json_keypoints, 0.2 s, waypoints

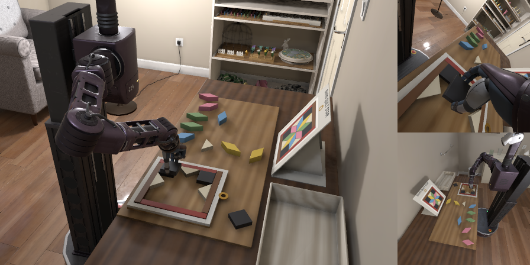R 301 -171 100, 1 -8 -100, 8 99 -8, 52, tips 12 7 104, 20 72 105, 5 72 105, -8 34 51, -18 33 47. Base. Camera 554 -1068 824, -15 83 -54, 98 20 3
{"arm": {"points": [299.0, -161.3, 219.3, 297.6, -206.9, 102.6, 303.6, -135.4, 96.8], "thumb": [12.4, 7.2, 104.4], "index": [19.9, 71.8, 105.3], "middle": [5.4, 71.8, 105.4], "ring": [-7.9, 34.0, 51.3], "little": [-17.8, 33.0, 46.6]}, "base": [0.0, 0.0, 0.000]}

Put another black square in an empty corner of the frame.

{"arm": {"points": [276.7, -207.0, 208.5, 275.2, -247.0, 91.8, 279.5, -190.3, 86.3], "thumb": [12.5, 12.5, 104.3], "index": [19.3, 70.2, 105.4], "middle": [5.4, 69.3, 105.2], "ring": [-8.0, 34.2, 51.1], "little": [-17.7, 33.0, 46.9]}, "base": [0.0, -0.1, 0.000]}
